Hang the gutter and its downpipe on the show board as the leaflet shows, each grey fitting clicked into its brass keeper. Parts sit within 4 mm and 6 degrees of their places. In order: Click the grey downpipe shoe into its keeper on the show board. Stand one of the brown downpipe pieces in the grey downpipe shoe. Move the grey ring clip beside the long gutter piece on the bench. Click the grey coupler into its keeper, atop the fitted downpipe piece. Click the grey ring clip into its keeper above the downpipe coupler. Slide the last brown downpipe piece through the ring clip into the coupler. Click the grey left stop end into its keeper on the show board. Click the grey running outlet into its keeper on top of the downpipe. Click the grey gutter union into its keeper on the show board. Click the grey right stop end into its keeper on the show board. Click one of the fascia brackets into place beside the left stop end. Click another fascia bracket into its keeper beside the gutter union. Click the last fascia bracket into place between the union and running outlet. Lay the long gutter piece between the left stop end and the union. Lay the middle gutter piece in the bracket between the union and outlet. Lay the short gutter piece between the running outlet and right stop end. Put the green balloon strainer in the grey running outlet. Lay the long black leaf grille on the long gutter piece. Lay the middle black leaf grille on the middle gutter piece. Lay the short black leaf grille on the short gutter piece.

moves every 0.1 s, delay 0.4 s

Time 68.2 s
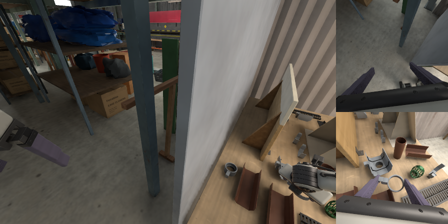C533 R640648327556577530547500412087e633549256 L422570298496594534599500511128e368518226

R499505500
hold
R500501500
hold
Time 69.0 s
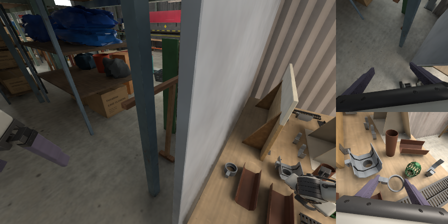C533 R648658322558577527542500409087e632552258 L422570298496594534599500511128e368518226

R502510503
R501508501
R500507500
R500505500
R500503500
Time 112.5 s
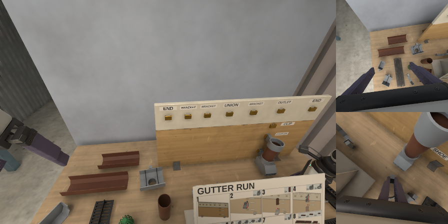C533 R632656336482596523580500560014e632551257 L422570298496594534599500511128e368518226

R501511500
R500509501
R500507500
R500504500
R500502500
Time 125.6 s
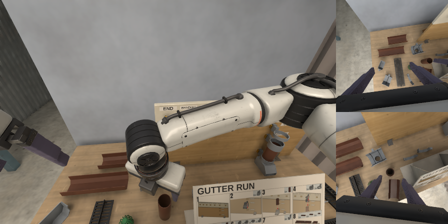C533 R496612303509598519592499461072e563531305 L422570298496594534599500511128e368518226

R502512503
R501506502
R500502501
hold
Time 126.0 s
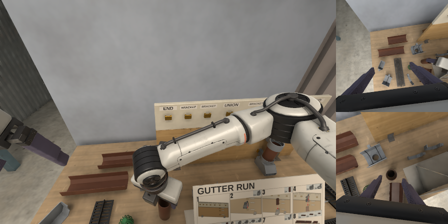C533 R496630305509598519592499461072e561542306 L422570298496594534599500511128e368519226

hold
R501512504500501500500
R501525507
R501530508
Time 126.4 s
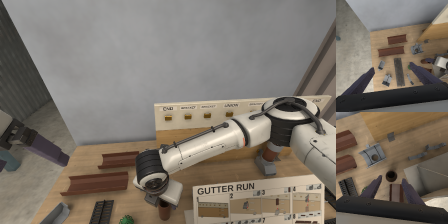C533 R496632306508598519592500461072e561544306 L422570298496594534599500511128e368519226

R502528506
R502520504
R501511503500500500471
R501506501
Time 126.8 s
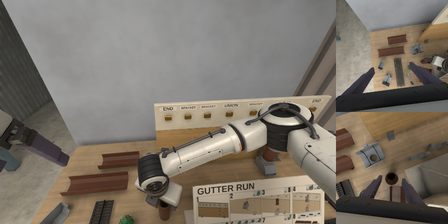C533 R496639308509598519592500460072e561547305 L422570298496594534599500511128e368518226

R500503501
hold
hold
hold
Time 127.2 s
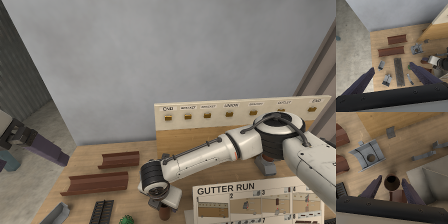C533 R497647310509598519592499460072e560553305 L422570298496594534599500511128e368518226

hold
R500487500e501490501
R501472500e504481502
R505458501e511472502
R510450503500499500500
R516447506500498500500
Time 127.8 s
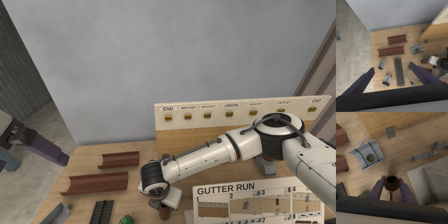C533 R497647310509598519592499460048e560553305 L422570298496594534599500511128e368518226

R524450509500497500500
R533456512500496500500
R540462515500496499500e543477487
R545469517501495499500e545483483
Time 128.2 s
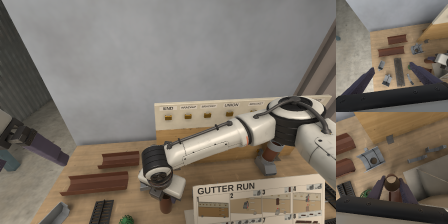C533 R499633310508598519592500460048e565542305 L422570298496594534599500511128e368518226

R548476518501495500500e550490478
R551481519500494500500e547495475
R552484519501494499500e546498472
R552485519501494499500e541501471
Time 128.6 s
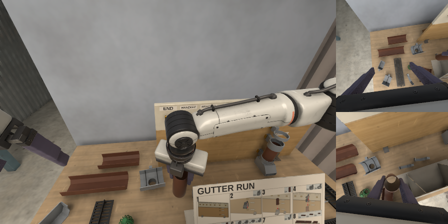C533 R513610316507598520594501466048e583531302 L422570298496594534599500511128e368518226

R552485520501494499500e537503470
R552484520501494499500e533503469
R552485519501494499500e528503470
R552485520501494499500
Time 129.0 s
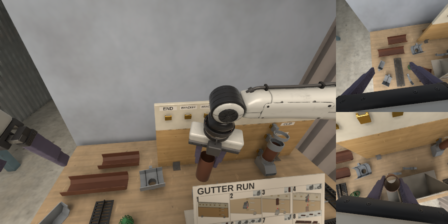C533 R535601324504597522597502474048e605528290 L422570298496594534599500511128e368519226

R552485520501494499500
R552484520502494500500
R552484519502494499500
R552485519502494499500
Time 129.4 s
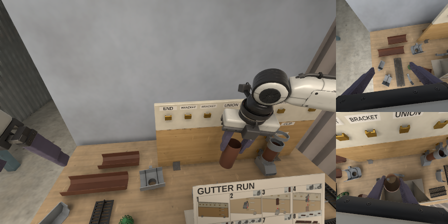C533 R558594333502597523599501484048e620529277 L422570298496594534599500511128e368518226

R552485520501494499500
R552485520501494499500e503499494
R552485520502495499500e501495497
R552485519502495499500
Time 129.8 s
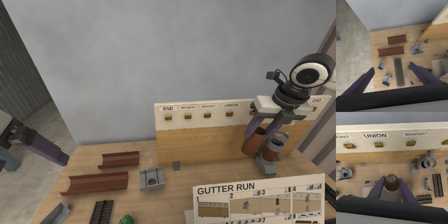C533 R581587342500597525600502493048e627532267 L422570298496594534599500511128e368518226

R550485519502494499500
R543491518502495498500
R535498517502496498500
R523508516
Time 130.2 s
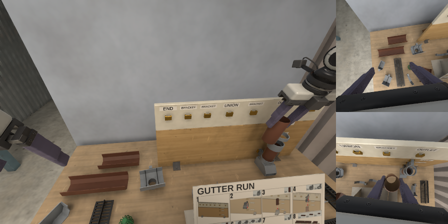C533 R605581351498596527600502502048e629532263 L422570298496594534599500511128e368518226

R513516513501498499500
R505515509
R501509505
R499504502
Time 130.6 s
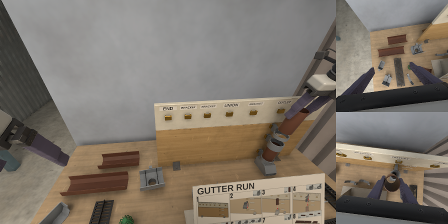C533 R622577358496596528600501509048e627531267 L422570298496594534599500511128e368518226

R499502501
hold
hold
hold
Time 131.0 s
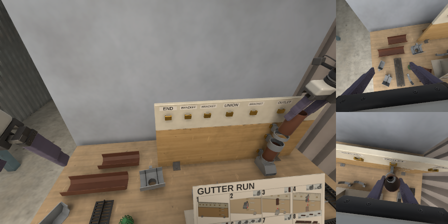C533 R628583363496596529599500511048e626533269 L422570298496594534599500511128e368518226

R499505499502500500500
R498509498504500500500
R499508498
R499505499
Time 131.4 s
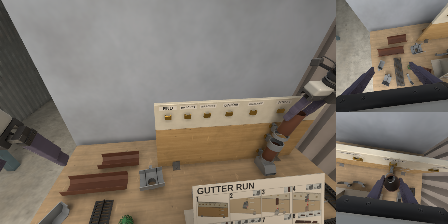C533 R627584363496596529599500511048e626533269 L422570298496594534599500511128e368518226

R499504499
R500502498
R501501497
R501501498499500500500
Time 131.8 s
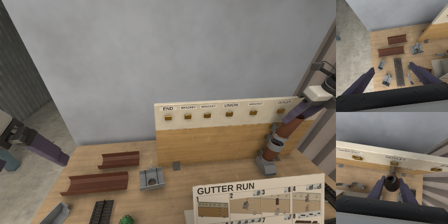C533 R627587363496594533599500511048e628535266 L422570298496594534599500511128e368518226

R501502500496500500500
R500504502493500499500
R499507502
R499510501
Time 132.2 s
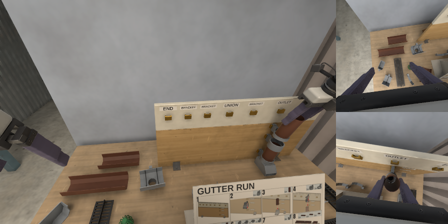C533 R627587362496594533599500511048e629535265 L422570298496594534599500511128e368518226

R500512501499500500500
R500514501
R500515500e500500500
R500514500
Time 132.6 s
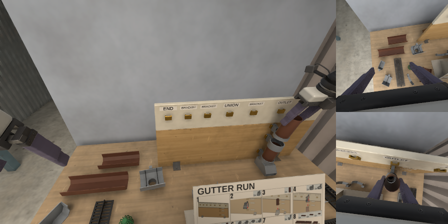C533 R627590363497596528599500511048e626534270 L422570298496594534599500511128e368518226

R500511500
R500509500499500500500
R500505499498500500500
R500502499496500500500
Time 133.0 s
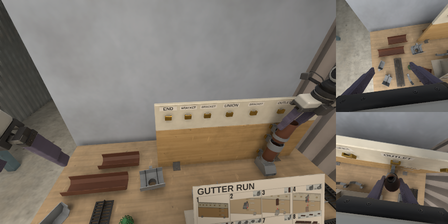C533 R627596363497596527599500511048e626536270 L422570298496594534599500511128e368518226

R500502499495500500500
R500503499496500499500
R500506499
R500507500
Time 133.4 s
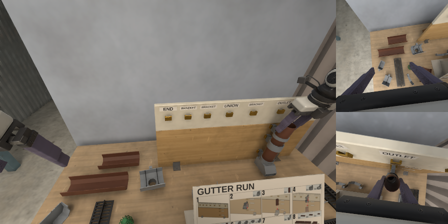C533 R627600364497597526599500511048e625537271 L422571298496594534599500511128e368519226

R500507500
R500505499
R500502499
hold
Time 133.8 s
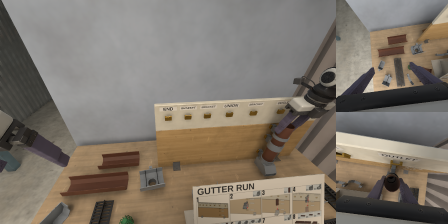C533 R627601364498598522599500511048e623537274 L422571298496594534599500511128e368519226

hold
R500500499499500500519
hold
hold
hold
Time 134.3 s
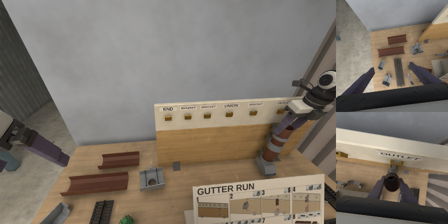C533 R627603364498598522599500511048e623538274 L422571298496594534599500511128e368519226

hold
hold
hold
hold
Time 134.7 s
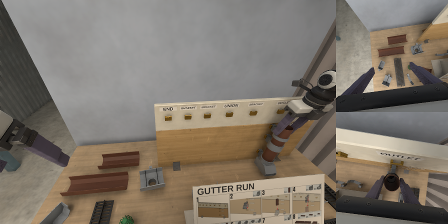C533 R627603364498598521599500511065e623538275 L422571298496594534599500511128e368519226

R500487498
R501474494500500500460
R503465487500500500460
R507465482500501500460
R511478478
R515496474499500501466
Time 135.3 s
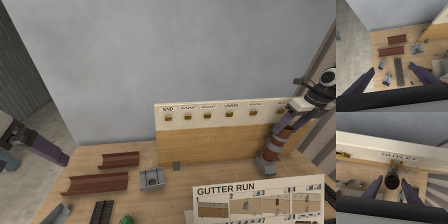C533 R627599363498598521599500511067e623537274 L422571298496594534599500511128e368519226

R519517471
R521534470
R521544471500501500500
R520547473
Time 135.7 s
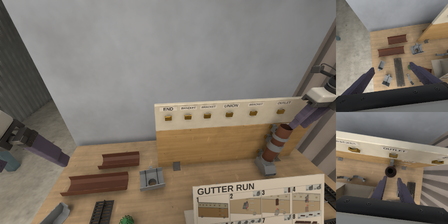C533 R630588355498598521599500511028e627534268 L422571298496594534599500511128e368519226

R520548473
R520547473
R520547474
R519547475
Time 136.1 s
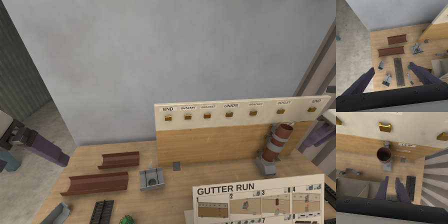C533 R639603342498598521600500510025e634540255 L422571298496594534599500511128e368519226

R517545479500501500500
R513541485
R508535492
R504529499
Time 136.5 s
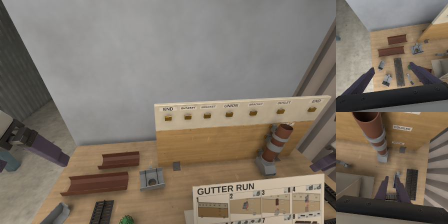C533 R648624331498598521599500510025e637543245 L422571298496594534599500511128e368519226

R501519502
R500511502
hold
R500501500
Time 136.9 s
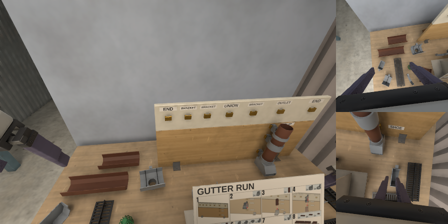C533 R653642325498598521600500509025e637545244 L422571298496594534599500511128e368519226

hold
hold
R499510500
R499521501
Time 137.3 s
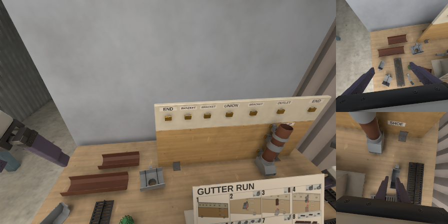C533 R653646326498598521600500509025e636546247 L422571298496594534599500511128e368519226

R499527503
R499527505
R499524505
R500520504500500499500
R500514503
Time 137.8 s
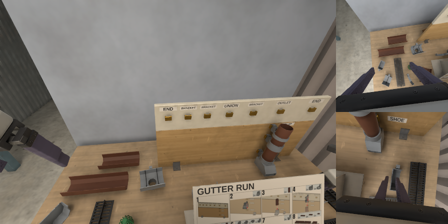C533 R653652326498598521600500509025e635547249 L422571298496594534599500511128e368519226

R500508502500500500475
R500503501
R500501501
hold
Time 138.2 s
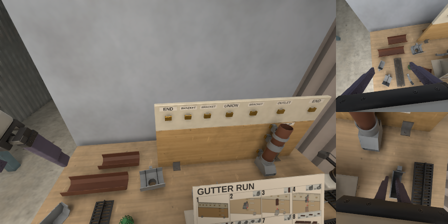C533 R653662328498598521600500509025e633552256 L422571298496594534599500511128e368519226

hold
hold
hold
hold
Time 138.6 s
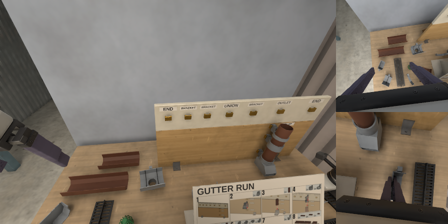C533 R653664328498598521600500509002e632553258 L422571298496594534599500511128e368519226

R500487500
R500471500
R500456500
R498447500
R495443501
R490443502
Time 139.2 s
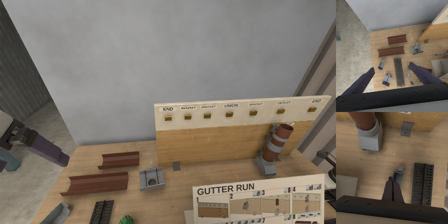C533 R653660328498598521600500509002e632552256 L422571298496594534599500511128e368519226

R482445505
R474448507
R466454509
R459460510
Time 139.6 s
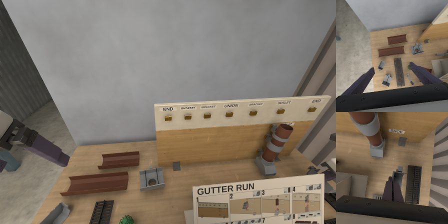C533 R651636329498598521600500509002e636546247 L422571298496594534599500511128e368519226

R453468512
R449473513
R446478513
R445481512e493493524 Le500500500
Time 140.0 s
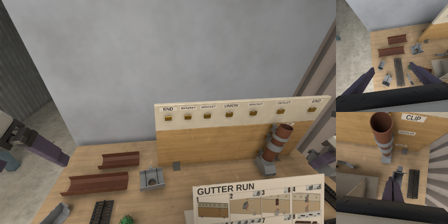C533 R639614332499598521600499509002e637543242 L422571298496594534599500511128e368519226

R445482511500499501500e492492525
R445481510e490492526
R443484508e487492530
R443484507
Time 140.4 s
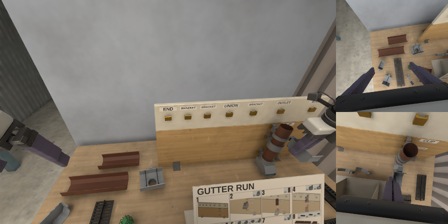C533 R616603337499598521600499509002e636542249 L422571298496594534599500511128e368519226

R443484505
R443485504
R443486503
R442487502500499500500e474488532
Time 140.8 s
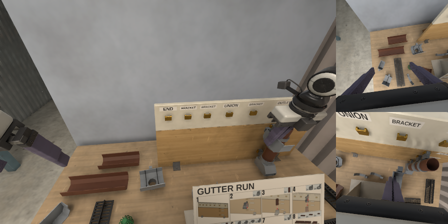C533 R591595341498598521600500510002e631538261 L422571298496594534599500511128e368519226

R442488501e471487531
R442487500e467486530
R442487500e463486529
R443487501
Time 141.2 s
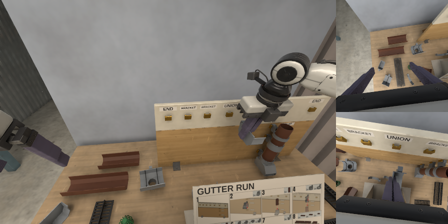C533 R566589342498598521600500510002e622535275 L422571298496594534599500511128e368519226

R443487500
R443488500
R442487501
R444488501e452487514
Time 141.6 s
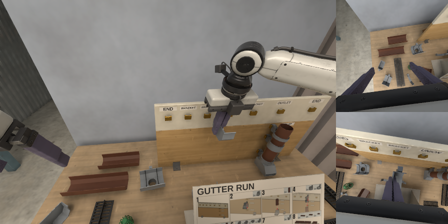C533 R543584342499598520599499510002e607529289 L422571298496594534599500511128e368519226

R450492502
R457497505
R470506511500499501500
R483514515
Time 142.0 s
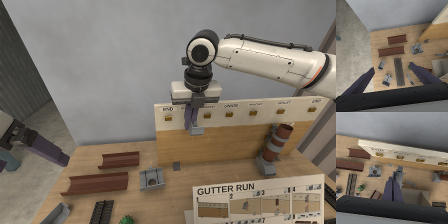C533 R518578342498598520599499510002e587524299 L422571298496594534599500512128e368519226

R493513512
R498507507
R500503503
R500502502
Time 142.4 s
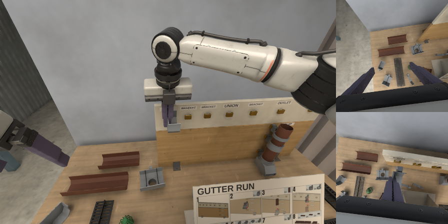C533 R498578346498598520599500511002e569522303 L422571298496594534599500511128e368519226

hold
hold
hold
R499501503
